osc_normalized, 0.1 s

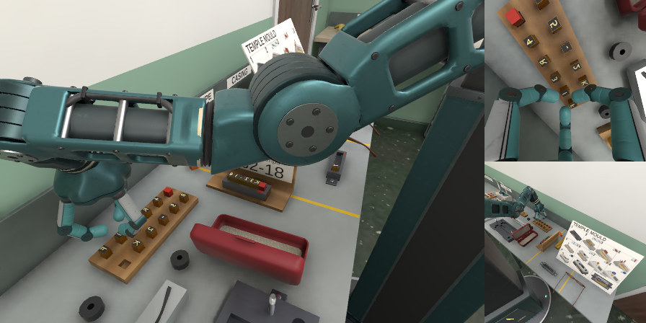R 439 -407 43, 0 3 -100, 65 76 2, 22, tips 0 -19 137, 17 10 136, -17 10 136. Base. Camera 497 -52 395, -57 -57 -59, -71 71 0

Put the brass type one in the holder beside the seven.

[-0.004, -0.004, -0.039, 0.000, 0.000, 0.000, 0.70, 0.000, 0.000, 0.000, 0.000, 0.000, 0.000, 0.000, 0.000, 0.000, 0.000, 0.000, 0.000]
